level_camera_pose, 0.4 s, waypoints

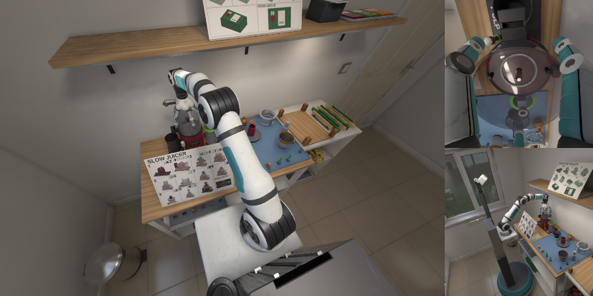R -208 597 693, 1 100 0, 65 -1 76, 156, tips 0 -87 147, 82 -27 148, 50 69 148, -50 70 148, -82 -27 148. Base. Head -20 52. Camera 856, 0 79 61, 100 0 0
R448649423501600500565499576156t500500500i500500500m500500500r500500500l500500500 B500500500 E500500

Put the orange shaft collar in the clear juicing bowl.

R449641424500600500564500577156i500500499m500500499r500500499l500500499
